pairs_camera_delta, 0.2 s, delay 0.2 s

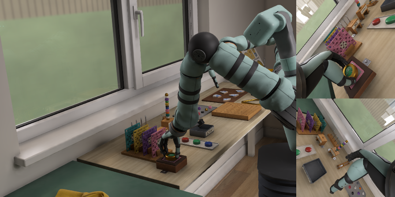R 268 -57 1688, 7 96 26, -95 -2 31, 81, tips 13 -10 103, 18 89 104, 3 90 105. L 86 209 1384, 8 96 27, 71 14 -69, 39, tips 12 -11 104, 18 -63 105, 3 -63 105. Base. Camera 622, -7 -96 -26

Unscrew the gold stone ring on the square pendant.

R: position x=+0 y=+0 z=+0 | L: position x=-1 y=+1 z=-1 rotation rx=-3.9 ry=-47.8 rz=-12.6 grip=-15 thumb thumb_x=+3 thumb_y=-18 thumb_z=-3 index index_x=+0 index_y=+11 index_z=-2 middle middle_x=+1 middle_y=+5 middle_z=-1 | base forward=+0 left=+0 turn_left=+0.0
